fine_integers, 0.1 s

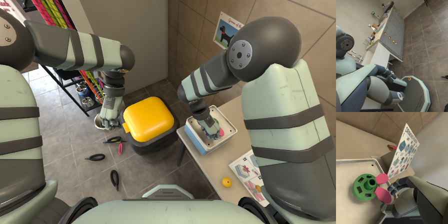R 382 -169 140, 2 -2 -100, -68 -73 0, 32, tips 12 17 104, 20 62 105, 5 62 105, -8 35 50. L 388 200 230, 1 0 -100, 96 -28 1, 34, tips 12 -16 105, 20 -63 105, 6 -63 105, -9 -34 55. Base. Head 0 57. Camera 125 1 701, 54 0 -84, 0 -100 0
38200,-16927,13999,29093,-11516,426,3229,1204,1695,10443,2025,6173,10485,510,6193,10491,-819,3480,5015,38823,19990,23008,25059,18887,71,3403,1249,-1592,10464,2003,-6260,10539,564,-6251,10493,-872,-3369,5517,0,0,0,-5,9982

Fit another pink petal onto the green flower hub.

38135,-16984,16343,29092,-11518,421,3270,1222,1706,10439,2025,6273,10485,506,6164,10490,-819,3380,5515,38817,19993,23011,25061,18888,70,3399,1239,-1605,10464,2000,-6266,10537,560,-6186,10488,-874,-3369,5528,-3,-4,2,-28,9975
